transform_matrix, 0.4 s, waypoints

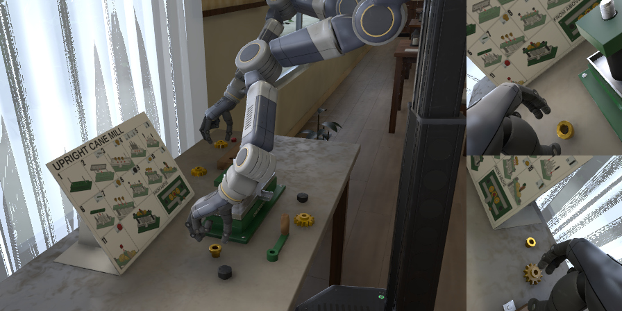R 517 -144 132, 0 1 -100, 91 42 0, 45, tips 15 17 125, 24 76 125, 7 77 125, -10 40 66, -22 39 59. L 443 344 63, 0 0 -100, -98 17 0, 45, tips 15 -17 125, 24 -76 126, 6 -76 125, -10 -41 66, -21 -39 59. Base. Camera 241 1200 622, 15 -91 -37, -99 -15 -3
right matrix: -0.422 0.907 0.000 0.517 0.907 0.422 0.006 -0.144 0.006 0.002 -1.000 0.132; gripper: 0.045; thumb: 0.015 0.017 0.125; index: 0.024 0.076 0.125; middle: 0.007 0.077 0.125; ring: -0.010 0.040 0.066; little: -0.022 0.039 0.059
left matrix: -0.175 -0.985 0.001 0.443 -0.985 0.175 -0.004 0.344 0.004 -0.002 -1.000 0.063; gripper: 0.045; thumb: 0.015 -0.017 0.125; index: 0.024 -0.076 0.126; middle: 0.006 -0.076 0.125; ring: -0.010 -0.041 0.066; little: -0.021 -0.039 0.059
base: 0.000 0.000 0.000

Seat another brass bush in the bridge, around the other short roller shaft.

right middle: 0.007 0.076 0.125; little: -0.021 0.039 0.060
left matrix: -0.175 -0.985 0.002 0.441 -0.985 0.175 -0.004 0.335 0.003 -0.002 -1.000 0.045; index: 0.024 -0.076 0.125; middle: 0.006 -0.077 0.125; ring: -0.010 -0.040 0.066
